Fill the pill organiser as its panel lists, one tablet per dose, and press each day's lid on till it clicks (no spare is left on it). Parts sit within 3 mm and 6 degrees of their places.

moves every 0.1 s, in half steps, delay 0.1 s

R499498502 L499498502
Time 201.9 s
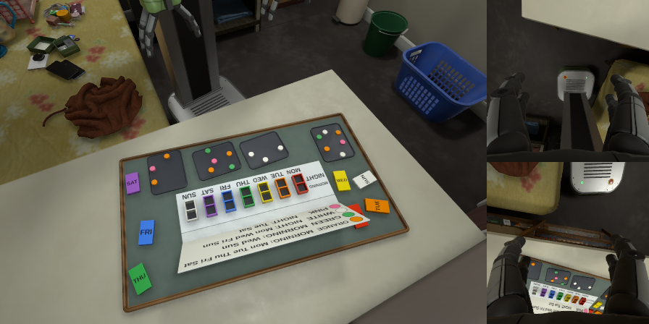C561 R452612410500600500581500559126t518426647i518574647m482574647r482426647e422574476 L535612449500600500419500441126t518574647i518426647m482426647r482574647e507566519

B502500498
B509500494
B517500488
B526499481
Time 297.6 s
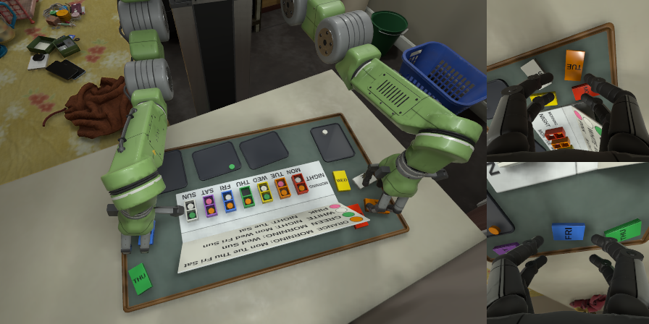C561 R439654289469595497509500400073t519455647i518544646m482545647r482456646e446610366 L588653309499600501491501400047t518532647i518469647m482469647r482531646e559591381

R492524499 L523526490499504497500i500499500m500499500
R496522500 L514524492
R497516501 L507522498
R497512503 L504520501
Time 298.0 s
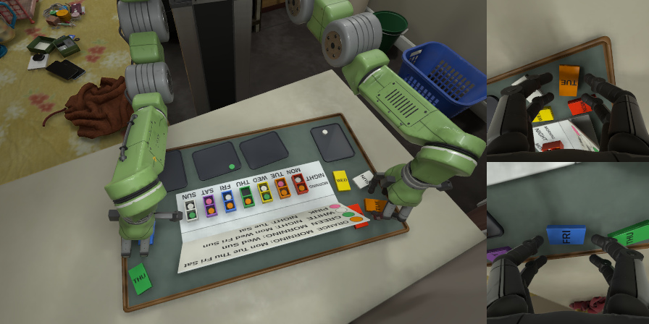C561 R438659288468595497509500400073t519455647i518544646m482545647r482456646e446612366 L592659307500600501489501401048t518532647i518469647m482469647r482531646e562591378

R499510504 L501516503
R499508502 L499508502
R499504502 L497504501
hold
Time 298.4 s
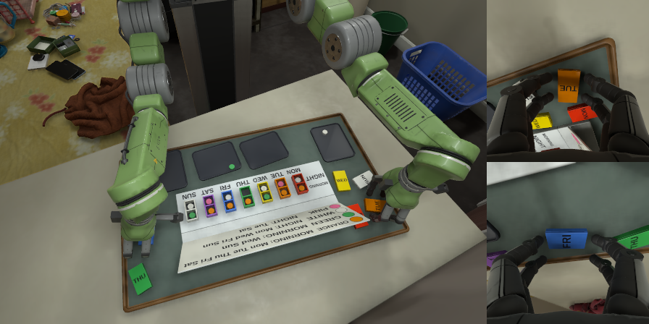C561 R438661288468595497509500400073t519455647i518544646m482545647r482456646e446613366 L592661307500600500489500401048t518532647i518468647m482468647r482531646e562592378

Ri500501500 L499500504
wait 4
Ri500501500
L497496503
Ri500502501
hold
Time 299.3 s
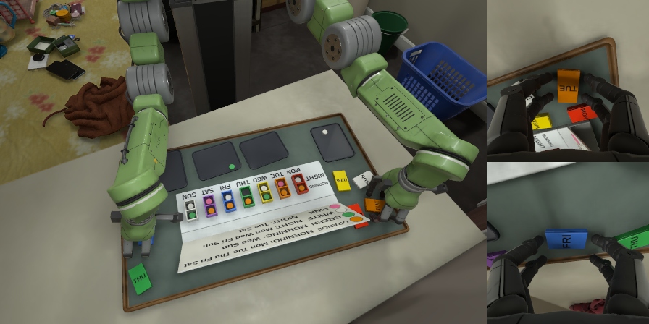C561 R437660288468595497509500400073t519455647i518544647m482545647r482456646e446613366 L592662307501600500489500401048t518532647i518468647m482468647r482531646e562592378

L499498504
Ri500502500
Rm500499500r500501500 Lt500499500m500501500
R497502501500502500500t500506500i500495500m500494500r500506500 L497500503500502500500t500494500i500506500m500506500r500494500
R495502502t500511500i500489500m500488500r500512500 L497502503500504500500t500488500i500512500m500512500r500489500
R493504502t500512500i500488500m500488500r500512500 Lt500488500i500512500m500512500r500488500
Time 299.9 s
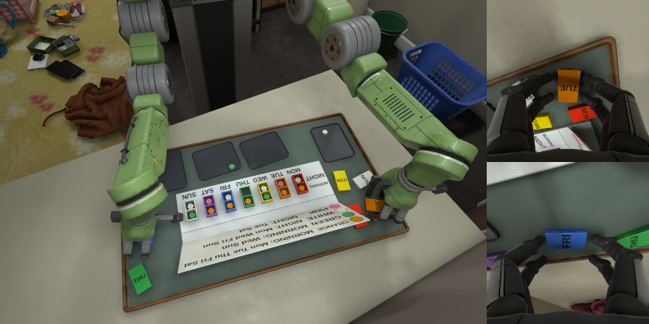C561 R437660288468595497509499400067t519460647i518543647m482540647r482460647e446613366 L592662307500600500488501401038t518527647i518473647m482473647r482527646e561592378

R495504502502502501500t500512500i500488500m500488500r500511500 Lt500489500i500512500m500512500r500488500
Rt500505500i500489500m500495500r500505500 Lt500498499i500503499m500503499r500498499
Rt500501500i500498500m500499500r500501500 Lt500495497i500509496m500508496r500493497
Rt500504499i500492499m500496499r500504499 Lt500492496i500514494m500513494r500488495
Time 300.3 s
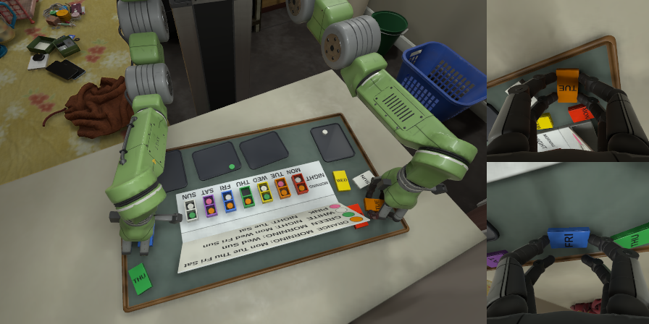C561 R437660288468595497508500400057t518465647i518538647m482530647r482469647e446613366 L592662307500600500488501401031t518523647i518476647m482477647r482524647e562592378

Rt500509498i500488498m500491498r500509498 Li500513495
Rt500511497i500485497m500488497r500512497 Li500511497m500511497
Li500511497
R499494504t500512497i500482497m500493498r500508498 L497494501
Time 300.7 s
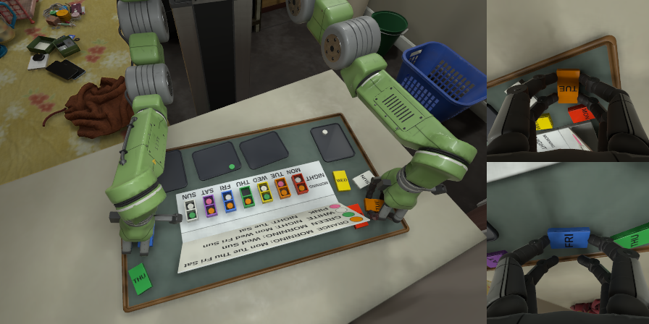C561 R437661288468595497508500400056t518466646i518538646m482520644r482480644e446613366 L592662307500600500488501401030t518523647i518477646m482478646r482523646e562592378

R500482504500498500500t500511498r500504499 L497488503
R508464507499484502500 L494476504500498500500
R521454512500466500500 L490464509500494500500
R532456517500448500500 L479458516500482500500
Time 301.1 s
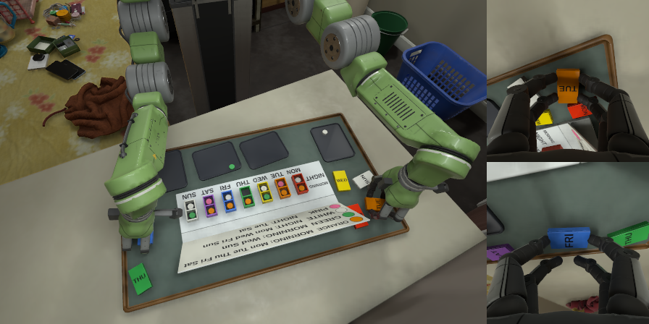C561 R439654289469595493521499402055t518466646i518538646m482517643r482483643e446612369 L591658307500600501490501401030t518523647i518477646m482477646r482523646e561591379

R540468519500436500500 L464460521500470500500
R542480520502430501500 L453470523500462500500
R542484520502428501500 L448478523500456500500
R542488520500428500500 L445484522502454501500
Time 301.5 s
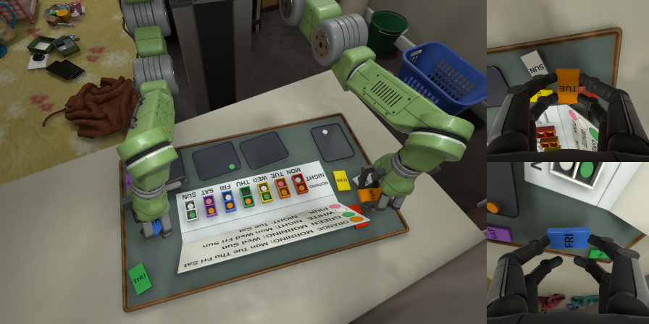C561 R448649293476595479566500425055t518466646i518538646m482517643r482483643e447615377 L582651312501600500517500401030t518523647i518477646m482477646r482523646e555595384

R542492518500428500500 L445486522502454501500
R542494518500430500500 L443490519501452503500
R542494518500430500500 L444492517501452503500
R542494520500428500500 L444494517502452501500
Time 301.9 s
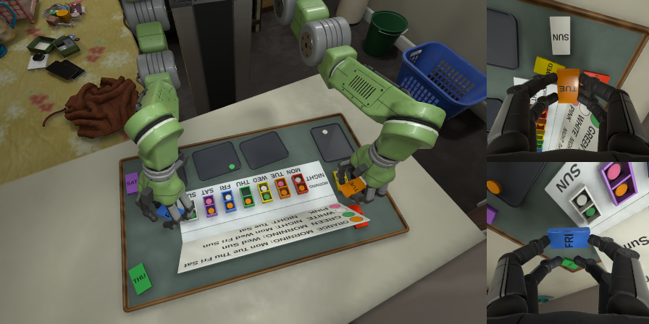C561 R458648296490595469595500470055t518466646i518538646m482517643r482483643e447618385 L570649316500600500551500414030t518523647i518477646m482477646r482523646e549599389

R540496519500428500500 L447494516500454500500
R540496518500428500500e495494513 L446496513500452500500e487512506
R541496516500428500500 L446498512502452501500
R543498516500428500500 L447498510500452500500
